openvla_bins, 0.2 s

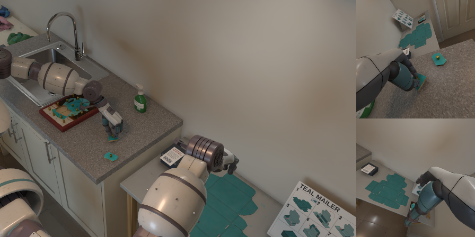R 117 198 1197, -10 74 66, 71 -41 57, 119, tips 21 -14 152, 30 130 154, 6 130 155. L -334 80 1857, -9 75 66, -92 -31 23, 0, tips 21 -43 153, 25 -72 155, 9 -55 86. Base. Camera 2286, 10 -74 -66

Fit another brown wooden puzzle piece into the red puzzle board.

128 128 128 128 128 128 255 128 128 128 128 128 128 128 128 128 112 108 123 130 117 118 0 128 128 128 128 128 128 128 128 128 128 128 128
